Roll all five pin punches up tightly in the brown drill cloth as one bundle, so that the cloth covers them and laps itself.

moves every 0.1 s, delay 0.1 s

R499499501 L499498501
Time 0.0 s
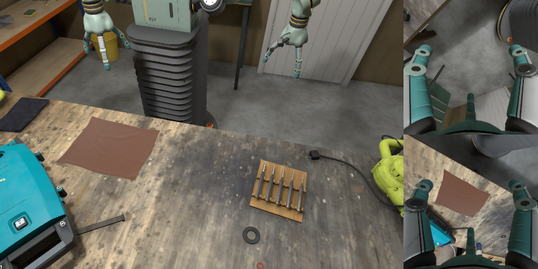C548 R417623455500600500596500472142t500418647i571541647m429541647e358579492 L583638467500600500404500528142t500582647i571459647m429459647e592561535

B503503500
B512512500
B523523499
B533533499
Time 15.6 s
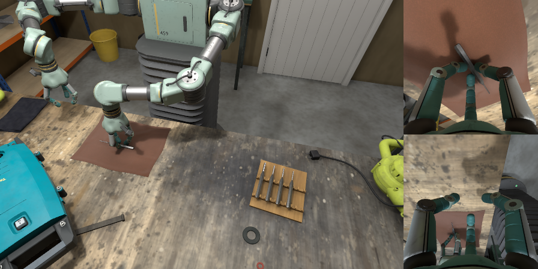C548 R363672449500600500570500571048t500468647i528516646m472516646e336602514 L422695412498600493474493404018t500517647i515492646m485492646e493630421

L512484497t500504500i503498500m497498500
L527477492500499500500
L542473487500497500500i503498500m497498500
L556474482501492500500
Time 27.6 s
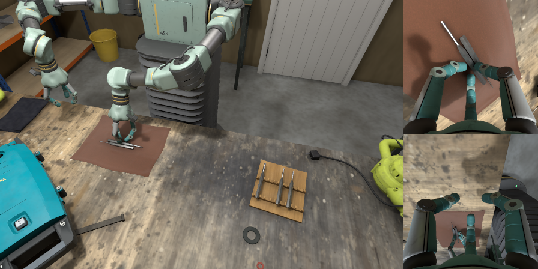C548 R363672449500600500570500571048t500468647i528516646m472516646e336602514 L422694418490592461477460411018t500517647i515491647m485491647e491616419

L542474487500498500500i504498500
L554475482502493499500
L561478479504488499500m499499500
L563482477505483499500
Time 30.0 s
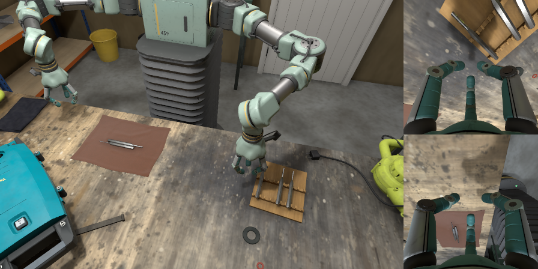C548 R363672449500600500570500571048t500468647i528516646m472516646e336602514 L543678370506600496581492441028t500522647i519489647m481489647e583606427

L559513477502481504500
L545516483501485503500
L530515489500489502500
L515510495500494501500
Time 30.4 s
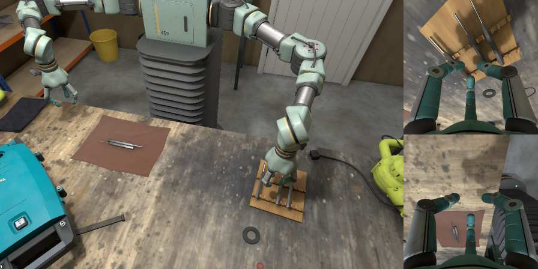C548 R363671449500600500570500571048t500468647i528516646m472516646e336602514 L563682362501600500592499461028t500522647i519489647m481489647e584609428

hold
hold
hold
hold
hold
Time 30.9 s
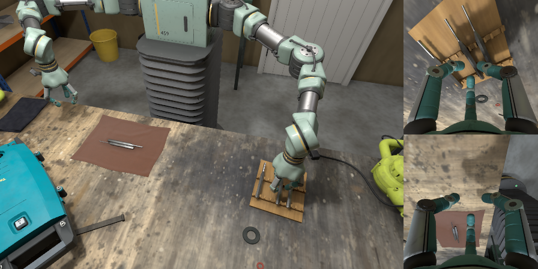C548 R363671449500600500570500571048t500468647i528516646m472516646e336602514 L567685360500600500594500466028t500522647i519489647m481489647e583611428

L499498501
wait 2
L499503502
L499508503500501500500
L499511503
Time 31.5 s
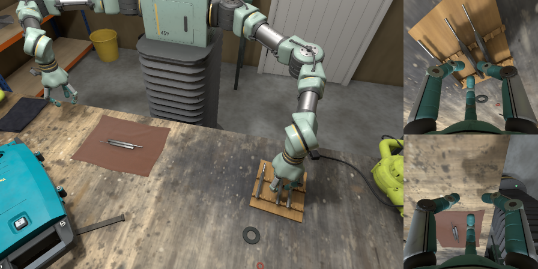C548 R363671449500600500570500571048t500468647i528516646m472516646e336602514 L566686360500600500594500466028t500522647i519489647m481489647e583611428

L500511502
L500509501
L500506501
L500503501
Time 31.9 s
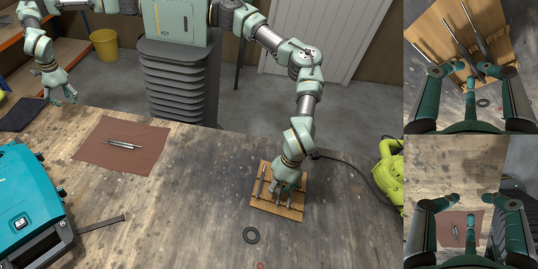C548 R363671449500600500570500571048t500468647i528516646m472516646e336602514 L566690361500600500594500465028t500522647i519489647m481489647e583613427

L500501502
hold
hold
hold
Lt500496500i496502500m504502500
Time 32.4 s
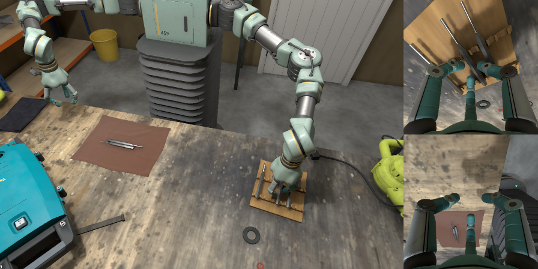C548 R363671449500600500570500571048t500468647i528516646m472516646e336602514 L566691361500600500594500465028t500522647i519489647m481489647e583614427

Lt500495500i495503500m504503500
Lt500495500m504503500
Lt500495500i495503500m505503500
Lt500495500i495503500m505503500
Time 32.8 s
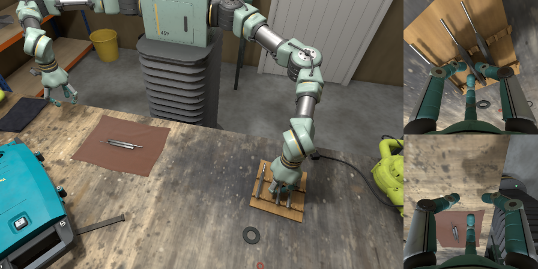C548 R363671449500600500570500571048t500468647i528516646m472516646e336602514 L567691361500600500594500465019t500518647i515492647m485492647e583614427

Lt500495500i495503500m505502500
Lt500498499i498501499m502501499
L499499501t500494497i494504496m506503496
hold
Lt500493497i494504497m506504497
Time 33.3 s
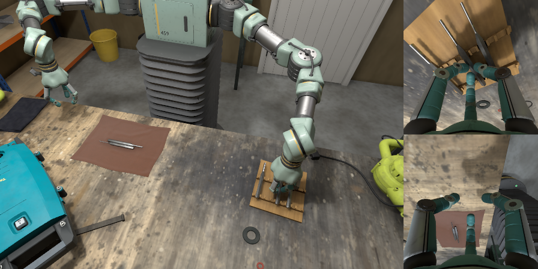C548 R363671449500600500570500571048t500468647i528516646m472516646e336602514 L567691361500600500594500465009t500515647i510494646m490494646e583614427

hold
hold
L499493502
L498486502
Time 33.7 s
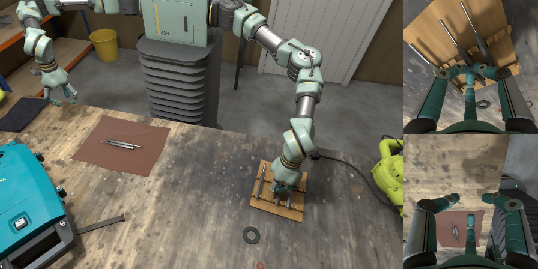C548 R363671449500600500570500571048t500468647i528516646m472516646e336602514 L567691361500600500594500465006t500514647i507494645m493494645e582614427

L491475505
L481469509499502500500
L464471516499507498500
L449479523498513497500
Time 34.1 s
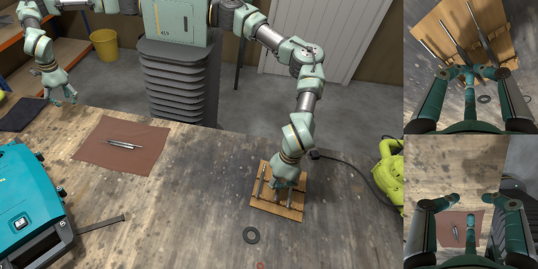C548 R363671449500600500570500571048t500468647i528516646m472516646e336602514 L564685362500600500593500464006t500514646i507494646m493494645e584611428

L438487527498517495500e492488493
L434491529497519495500
L433494529497519495500
L434495529497519496500
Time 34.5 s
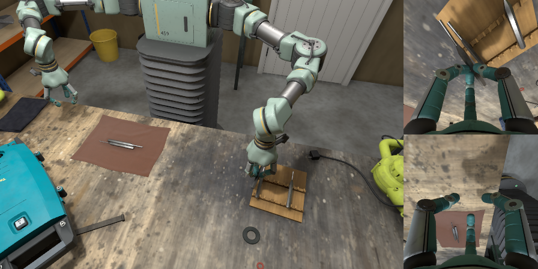C548 R363672449500600500570500571048t500468647i528516646m472516646e336603514 L545679369505600497586494449006t500514646i507494646m493494645e583607427

L434497529497520496500
L435497529497520496500
L434498529496520496500
L434498529496519497500
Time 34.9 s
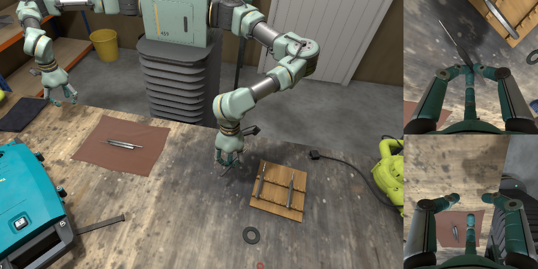C548 R363671449500600500570500571048t500468647i528516646m472516646e336603514 L523678379509599491571488431006t500514646i507494646m493494645e575605422

L434500529496519497500
L435500529496519498500
L435501529496520498500
L435501529495519498500
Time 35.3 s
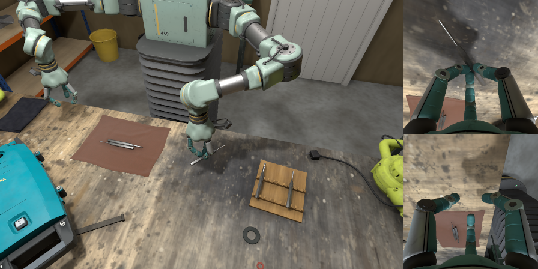C548 R363672449500600500570500571048t500468647i528516646m472516646e336603514 L500679388510598484553481418006t500514646i507494646m493494645e561605416

L435502530495519498500e439497487
L435502529495519498500e436498490
L436503529495520499500
L436503529495520499500
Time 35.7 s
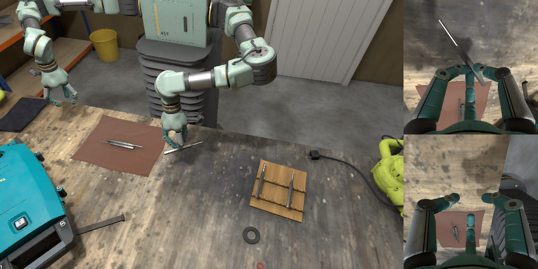C548 R363672449500600500570500571048t500468647i528516646m472516646e336602514 L478680397509597477533475409006t500514646i507494646m493494645e541604411

L437505529494520499500
L436506529494519500500
L436507529494519500500
L437508529495519500500
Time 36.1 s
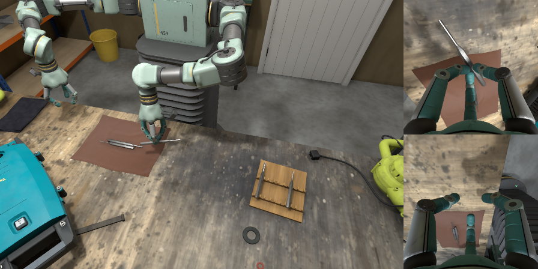C548 R363672449500600500570500571048t500468647i528516646m472516646e336602514 L456681407504595469511469406006t500514646i507494646m493494645e519605411

L437510528494520501500
L439513527494519501500
L447518524495516501500
L457522520496512501500
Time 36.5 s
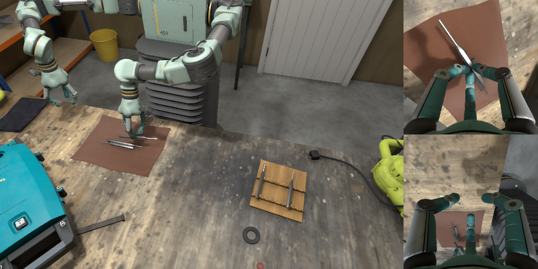C548 R363672449500600500570500571048t500468647i528516646m472516646e336602514 L433685416496593463489462408006t500514646i507494646m493494645e499608416

L473521513498508501500
L487518507
L497510502
L501504501
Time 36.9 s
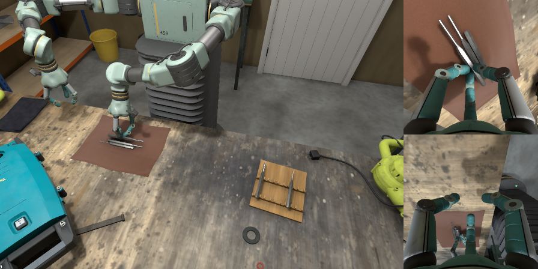C548 R363672449500600500570500571048t500468647i528516646m472516646e336602514 L421693421491591461479460411006t500514646i507494646m493494645e488614420

hold
hold
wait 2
L502498500
hold
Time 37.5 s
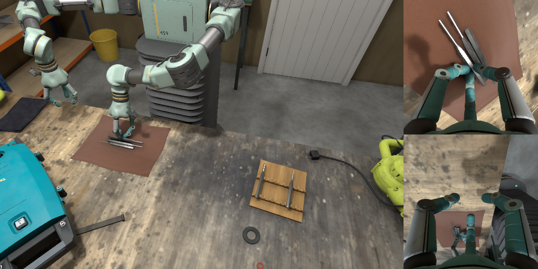C548 R363672449500600500570500571048t500468647i528516646m472516646e336602514 L421694421491591461479460411006t500514646i507494646m493494645e488615421

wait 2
L502499501
L502500500
Lt500496498i499503498m501503498
L502500500t500500499i504500500m496500500
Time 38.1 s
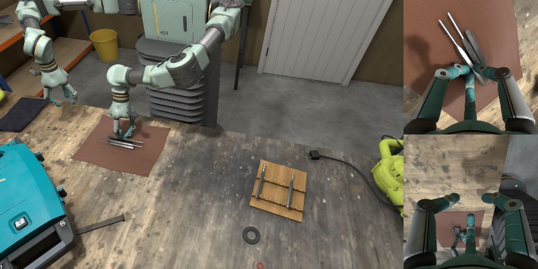C548 R363672449500600500570500571048t500468647i528516646m472516646e336602514 L422694421491591461479460411006t500514646i507494646m493494645e488615420

Lt500503500i507498501m493498501
Lt500503500i508498501m492498501
Li506498501m494498501
L502497501i502499501m498499501
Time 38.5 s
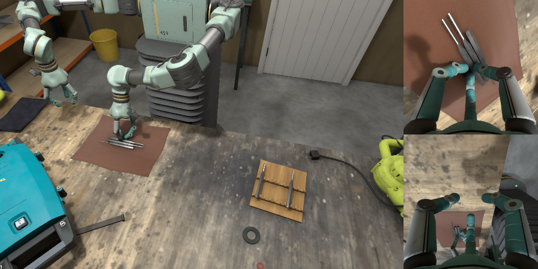C548 R363672449500600500570500571048t500468647i528516646m472516646e336602514 L422695421491591461479460411014t500516646i513492646m487492646e489615420

L505492500
L512485498t500505500i504498500m496498500
L526478493500499500500m496498500
L540473488501497500500
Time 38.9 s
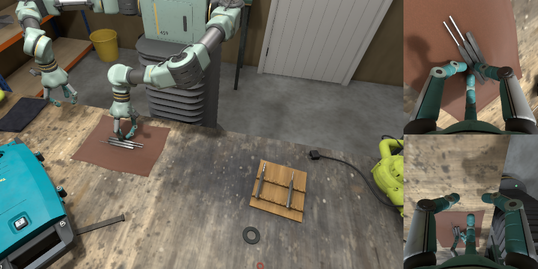C548 R363672449500600500570500571048t500468647i528516646m472516646e336602514 L423693420491591461479460411020t500518646i515491647m485491647e490614420

L552474482502492499500
L558477478504486499500
L561482476505482499500
L562485475506479500500
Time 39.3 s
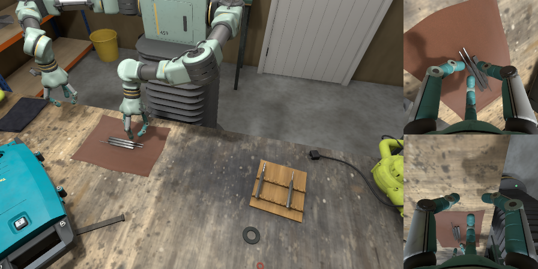C548 R363672449500600500570500571048t500468647i528516646m472516646e336602514 L438685415494592462486461409027t500522646i519489647m481489647e504607414

L563487475506479500500
L563488474506478500500
L563490474506478501500
L563491474507478501500e558495501
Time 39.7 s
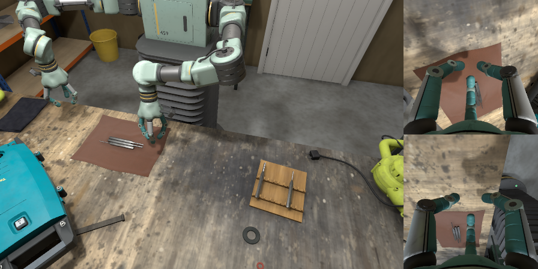C548 R363672449500600500570500571048t500468647i528516646m472516646e336602514 L459680406503595468509468406028t500522646i519489647m481489647e523604410

L564492473506478501500
L563493473506478501500
L564494473506478502500
L563495473506478503500
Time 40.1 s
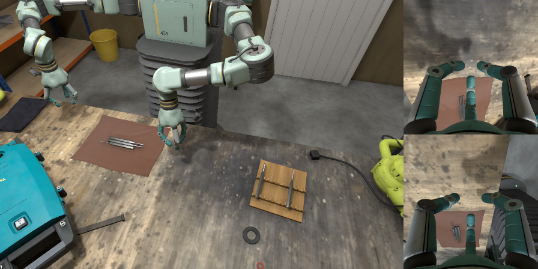C548 R363672449500600500570500571048t500468647i528516646m472516646e336602514 L481678397509597477533475409028t500522646i519489647m481489647e544603411

L564496473505479503500
L564497473505479503500
L564499473505478503500
L564499473505478504500
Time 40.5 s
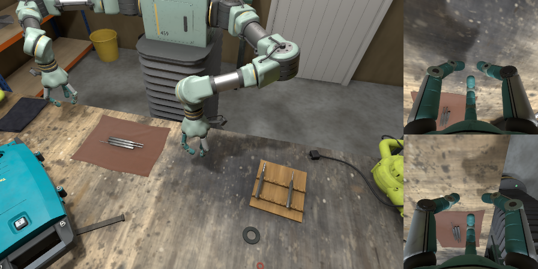C548 R363672449500600500570500571048t500468647i528516646m472516646e336602514 L502677388510598486556483419028t500522646i519489647m481489647e562603416

L563500473504478504500
L564501473503479504500
L563504473503479504500
L563507473503478505500
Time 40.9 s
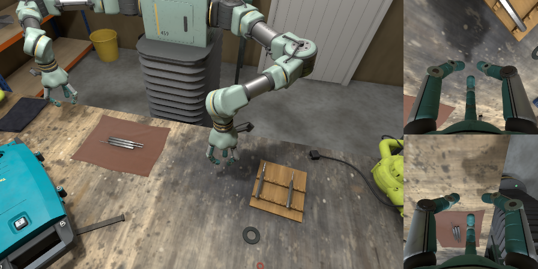C548 R363672449500600500570500571048t500468647i528516646m472516646e336602514 L523677379508599494576490436028t500522646i519489647m481489647e576605423

L561510474503479505500
L557514476502480505500
L544516482502484504500
L528515489501488503500
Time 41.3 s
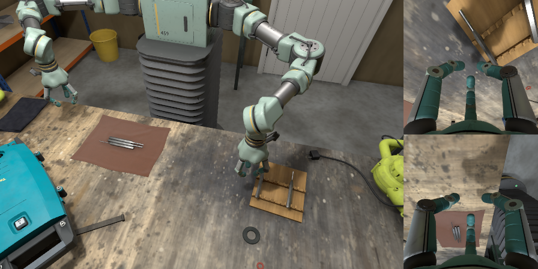C548 R363671449500600500570500571048t500468647i528516646m472516646e336602514 L544681370503600499590497456028t500522646i519489647m481489647e583608427

L514510495
hold
hold
hold
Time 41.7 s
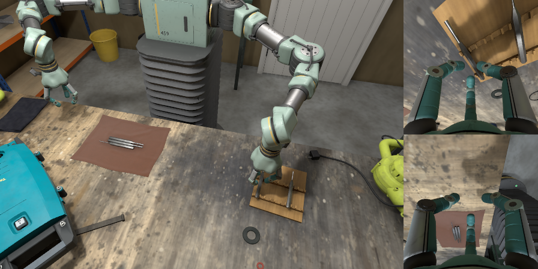C548 R363671449500600500570500571048t500468647i528516646m472516646e336602514 L551685367500600500594500466028t500522646i519489647m481489647e583611428

hold
hold
L499499501
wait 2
L499503502
L498507502
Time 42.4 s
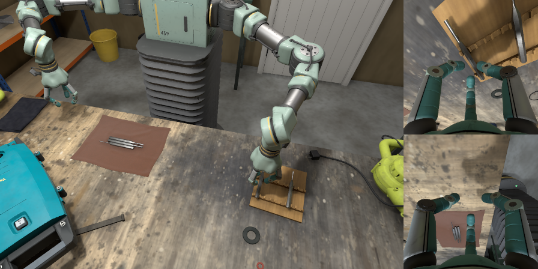C548 R363671449500600500570500571048t500468647i528516646m472516646e336602514 L551685367500600500594500466028t500522646i519489647m481489647e583611428

L498510502
L499511501
L500509501
L500507501
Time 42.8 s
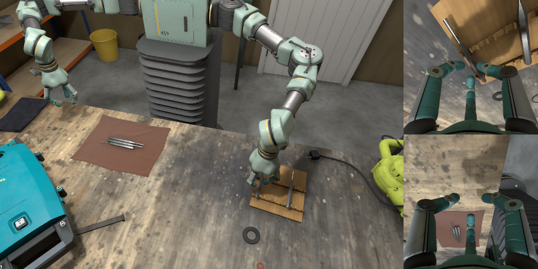C548 R363671449500600500570500571048t500468647i528516646m472516646e336602514 L550688367500600500594500466028t500522646i519489647m481489647e583613428

hold
hold
L500500501
Lt500496500i496502500m504502500
